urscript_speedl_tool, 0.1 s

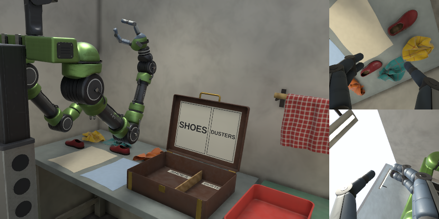R -214 -61 1409, -78 -60 -16, -62 78 10, 40, tips 0 -29 145, 12 28 147, -12 28 147. L -465 506 1873, 0 100 0, -28 0 96, 90, tips 0 54 145, 12 -53 147, -12 -53 147. Base. Camera 1532, 1 23 97, 100 -5 0

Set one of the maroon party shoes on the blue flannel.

speedl(in_tool([0.124, -0.006, -0.052, 0.30, 0.66, 0.05]), a=5) # right
rq_move(174) # right
set_thumb([0.000, 0.000, 0.000]) # right
set_index([0.000, 0.000, 0.000]) # right
set_middle([0.000, 0.000, 0.000]) # right
speedl(in_tool([-0.033, -0.022, 0.023, 0.01, 0.02, 0.15]), a=5) # left
rq_move(73) # left
set_thumb([0.000, 0.000, 0.000]) # left
set_index([0.000, 0.000, 0.000]) # left
set_middle([0.000, 0.000, 0.000]) # left
set_base([0.000, 0.000, 0.00])
